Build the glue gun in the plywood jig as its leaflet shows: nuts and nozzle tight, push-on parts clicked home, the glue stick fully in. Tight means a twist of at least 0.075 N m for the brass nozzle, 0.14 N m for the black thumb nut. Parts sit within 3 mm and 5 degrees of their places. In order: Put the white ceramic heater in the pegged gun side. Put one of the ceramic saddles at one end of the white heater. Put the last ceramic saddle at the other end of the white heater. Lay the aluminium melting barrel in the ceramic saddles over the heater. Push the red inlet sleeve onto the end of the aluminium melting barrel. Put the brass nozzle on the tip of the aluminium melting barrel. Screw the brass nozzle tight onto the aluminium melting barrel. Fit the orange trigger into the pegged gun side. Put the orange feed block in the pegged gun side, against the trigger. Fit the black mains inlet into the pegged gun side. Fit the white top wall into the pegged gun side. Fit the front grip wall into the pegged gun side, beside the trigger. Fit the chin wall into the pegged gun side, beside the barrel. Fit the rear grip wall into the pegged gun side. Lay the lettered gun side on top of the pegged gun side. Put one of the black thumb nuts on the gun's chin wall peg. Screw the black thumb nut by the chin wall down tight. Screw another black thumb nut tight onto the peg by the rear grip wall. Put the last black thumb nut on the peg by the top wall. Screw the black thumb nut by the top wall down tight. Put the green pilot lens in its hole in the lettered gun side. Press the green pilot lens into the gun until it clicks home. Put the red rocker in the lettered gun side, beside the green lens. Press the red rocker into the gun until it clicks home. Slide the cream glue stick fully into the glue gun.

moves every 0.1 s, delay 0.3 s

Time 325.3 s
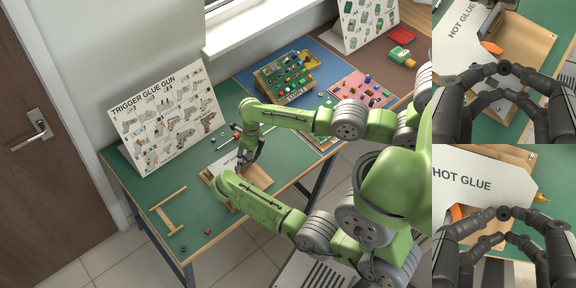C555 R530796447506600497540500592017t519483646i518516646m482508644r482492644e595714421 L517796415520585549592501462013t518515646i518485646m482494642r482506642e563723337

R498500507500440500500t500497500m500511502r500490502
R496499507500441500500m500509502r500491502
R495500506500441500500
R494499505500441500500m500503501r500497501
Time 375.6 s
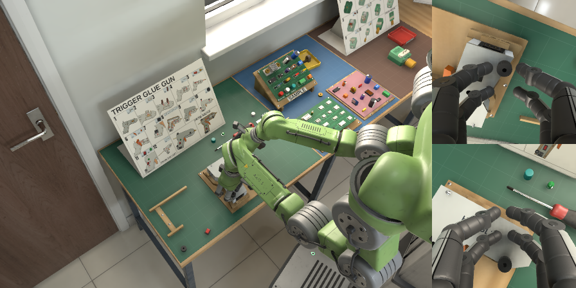C555 R514795453451585521538500593006t518489647i518510646m482512647r482489647e616732414 L508796408494600503462500407028t519522647i518478647m482479646r482521647e559727346

Rm500500501 L503501491500440500500
Rm500500501 L504500493500440500500
Rm500499500 L506500494500440500500
Rm500500499 L507499495500441500500
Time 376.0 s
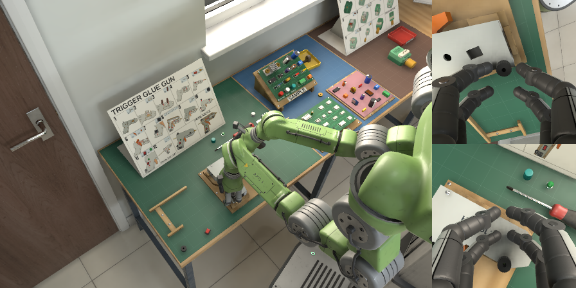C555 R514795453451585521538499593006t518489647i518510646m482511647r482488647e616732414 L508796405494600498536500407028t519522647i518478647m482478646r482522647e559724347

Rr500497501 L508500496500441500500
L509500498500440500500
L509500500500440500500
Rr500496502 L509499502500440500500
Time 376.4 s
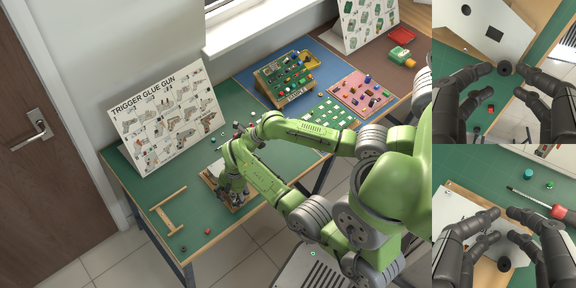C555 R514795453451585521538499593006t518489647i518510646m482511646r482489646e616732414 L510796402498600494597500477028t519522647i518478647m482478646r482522647e559720347

Rm500500501 L508499504500440500500
L507500505500440500500t500494500i500506500m500505500r500495500
R502505499 L506500506500441500500i500510500m500510500
L504500505500454500500t500494500i500505500m500505500r500495500
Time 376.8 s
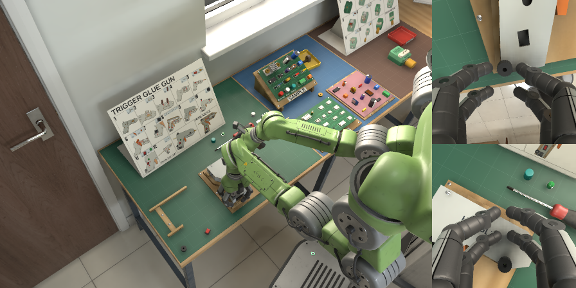C555 R513795453451585521538500593006t518489647i518510646m482511646r482489646e616732413 L514796403504600494580500560028t519522647i518478647m482478646r482522647e558716348

Rr500497502 L502499503500476500500t500494500i500505500m500505500r500495500
L500500499500506500500t500499500i500502500m500501500r500497500
L498500495500536500500t500496498i500507497m500505498r500495498
L495500493500554500500t500493497i500513495m500510496r500492496
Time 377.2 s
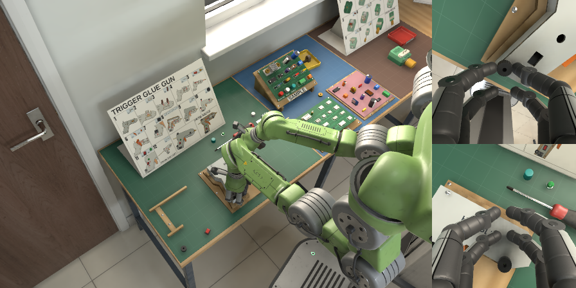C555 R514795453451585521538499593006t518489647i518510646m482511646r482489646e616732413 L516796405506600498529500596016t518516647i518484647m482485647r482516647e558713348

Rr500497502 L494500494500560500500t500491496i500515494m500512495r500489495
L493500496500561500500t500491496
L493500497500561500500t500490496i500515494m500506498
L492499499500561500500m500505498
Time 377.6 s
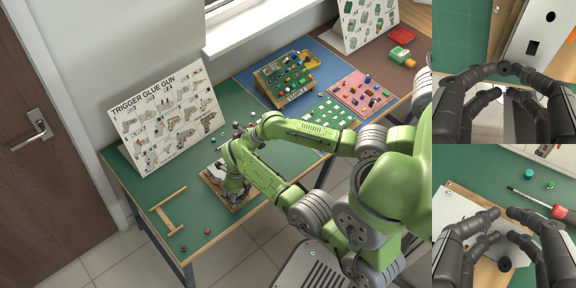C555 R513795453451584521538499593006t518489647i518510646m482511647r482489647e616732413 L514797403504600494582500558014t519515647i518485647m482494643r482508643e558715348

L492499501500561500500
Rr500496502 L492500503500562500500
L493500504500561500500
L495499506500561500500
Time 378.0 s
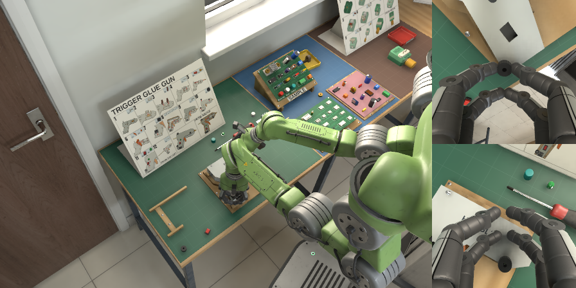C555 R513795453451585521538499593006t518489647i518510646m482511647r482489647e616732413 L510797402498600493597500474013t519515646i518485647m482495643r482507643e559719347

L496499507500561500500
L498500508500561500500
L499499508500561500500
L501499508500561500500
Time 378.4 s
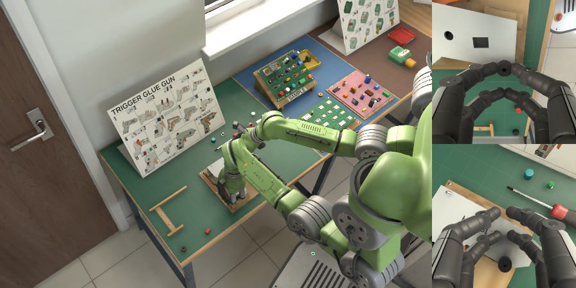C555 R513795453451585521538499593006t518489647i518510646m482511647r482489647e616732413 L508797404494600496551500414013t519515646i518485647m482495643r482507643e559721347

L503500508500561500500
L505500507500561500500
L506499506500561500500
L507499504500561500500
